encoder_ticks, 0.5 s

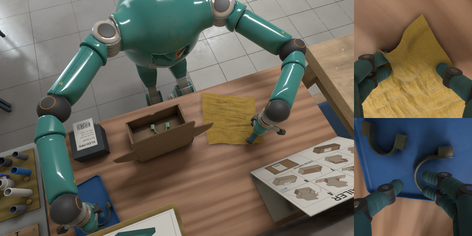R joints 114 72 -73 51 -87 81 -6, 700 -443 836, 24 0 -97, -95 -20 -23, 24, tips 0 -21 146, 12 20 147, -12 20 147. L joints 102 63 -55 91 -94 100 0, 575 214 797, -1 1 -100, 64 -77 -1, 60, tips 0 39 145, 12 -38 147, -12 -38 146. Torso joints 304. Base. Camera 715 -180 1646, -33 13 -93, 33 94 1
3343,2864,1218,2628,1058,2967,1984,24,0,-21,146,12,20,147,-12,20,147,3213,2765,1420,3080,984,3187,2045,60,0,39,145,12,-38,147,-12,-38,146,304,0,0,2048

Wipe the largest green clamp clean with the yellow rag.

3315,2843,1216,2608,1054,2936,1986,24,0,-21,146,12,20,147,-12,20,147,3197,2769,1420,3083,980,3167,2038,64,0,39,146,12,-39,148,-12,-42,148,304,0,0,2048
